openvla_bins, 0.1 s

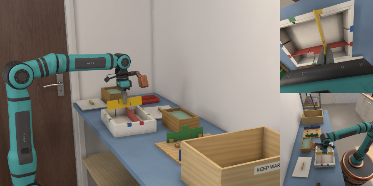R -84 45 2130, 8 96 27, -31 -23 92, 3. Base. Camera 703, -3 -97 -25

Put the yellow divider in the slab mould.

128 132 130 128 128 128 0 128 128 128
